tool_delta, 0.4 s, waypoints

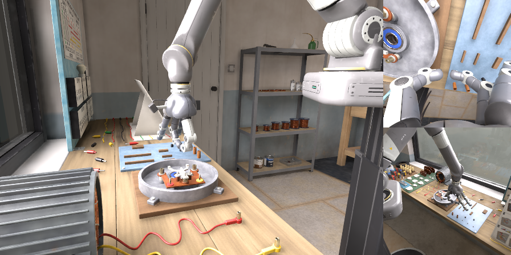R -32 231 719, 1 100 0, -44 0 90, 14, tips 0 -21 158, 30 124 158, 0 16 160, -30 121 161. Base. Camera 286, 0 22 98, 100 0 0

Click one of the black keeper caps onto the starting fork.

R446626521500500488497t500502499i500501499m500500500r500504496 B500500500
